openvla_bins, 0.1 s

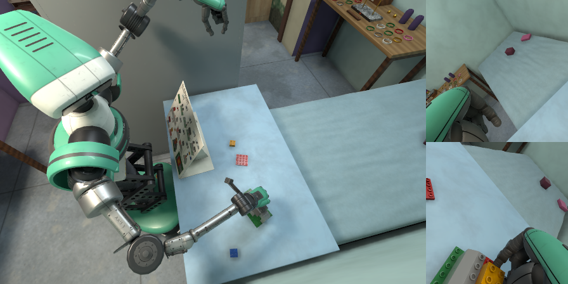R 185 256 888, 3 53 85, 83 -49 27, 20, tips 15 21 124, 15 67 125, 6 45 63, -10 43 56, -22 41 51. L 16 -399 715, 14 50 85, -99 10 10, 14, tips 15 -27 124, 15 -67 125, 7 -43 74, -10 -40 66, -21 -39 60. Base. Camera 1697, -3 -53 -85

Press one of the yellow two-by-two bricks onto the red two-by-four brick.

127 124 120 128 129 130 85 128 124 128 128 133 128 128 127 131 128 128 129 128 128 130 128 128 128 128 128 128 36 128 128 128 128 128 128 128 128 128 128 128 128 128 128 128 128 128 128
